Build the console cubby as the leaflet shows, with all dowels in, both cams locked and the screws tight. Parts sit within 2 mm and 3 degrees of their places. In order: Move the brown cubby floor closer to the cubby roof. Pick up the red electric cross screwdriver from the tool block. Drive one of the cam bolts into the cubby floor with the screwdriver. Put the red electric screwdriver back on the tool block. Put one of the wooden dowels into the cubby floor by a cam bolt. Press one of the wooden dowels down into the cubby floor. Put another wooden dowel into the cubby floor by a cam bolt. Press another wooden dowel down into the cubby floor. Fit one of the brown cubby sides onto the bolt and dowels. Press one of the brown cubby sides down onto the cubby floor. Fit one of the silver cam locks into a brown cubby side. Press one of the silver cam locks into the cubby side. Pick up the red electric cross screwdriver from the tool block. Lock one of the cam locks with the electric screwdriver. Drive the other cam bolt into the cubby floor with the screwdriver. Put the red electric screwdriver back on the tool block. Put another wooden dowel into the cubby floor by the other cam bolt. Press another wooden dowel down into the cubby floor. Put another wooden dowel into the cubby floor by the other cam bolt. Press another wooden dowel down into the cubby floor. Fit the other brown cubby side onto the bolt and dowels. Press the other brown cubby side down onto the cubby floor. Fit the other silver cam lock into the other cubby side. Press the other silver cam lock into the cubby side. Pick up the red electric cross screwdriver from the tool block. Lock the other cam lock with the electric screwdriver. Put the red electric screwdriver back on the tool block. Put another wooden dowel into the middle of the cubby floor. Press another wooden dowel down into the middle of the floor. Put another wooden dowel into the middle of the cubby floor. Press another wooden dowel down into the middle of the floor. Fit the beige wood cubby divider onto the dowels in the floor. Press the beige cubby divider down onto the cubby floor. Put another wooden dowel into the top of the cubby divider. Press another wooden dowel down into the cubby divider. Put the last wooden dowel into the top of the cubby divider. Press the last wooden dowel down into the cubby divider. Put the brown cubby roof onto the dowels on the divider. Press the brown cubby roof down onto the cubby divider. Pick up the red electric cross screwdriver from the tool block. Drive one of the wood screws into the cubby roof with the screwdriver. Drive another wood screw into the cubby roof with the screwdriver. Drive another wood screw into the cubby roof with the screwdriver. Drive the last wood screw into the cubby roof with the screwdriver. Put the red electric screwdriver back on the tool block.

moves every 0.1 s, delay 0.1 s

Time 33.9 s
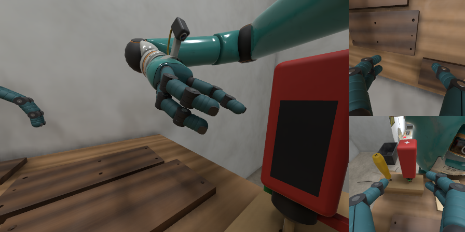C508 R514503287559550437426503433074t500454646i512545647m488545647e552462337 L407518310527594519422533447101t500559645i512442647m488442647e391433229

hold
hold
R503501497500503500500
R506503495500505501500
R509506492500508502500e519498498
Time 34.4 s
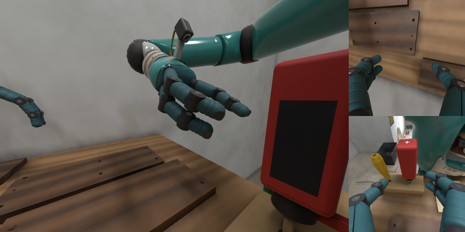C508 R515503286558550435425503434074t500454646i512545647m488545647e553462337 L407518310527594519422533447101t500559645i512442647m488442647e391433229

R511508489499510502500e525497497
R512509486499508502500
R511510486
R510510486500501500500
R509510486
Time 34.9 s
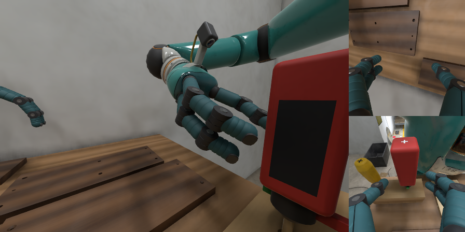C508 R520508280548551428417500444074t500454646i512545647m488545647e563462336 L407518310527594519422533447101t500559645i512442647m488442647e390433229

R508508488
R507506490
hold
R501501499
hold
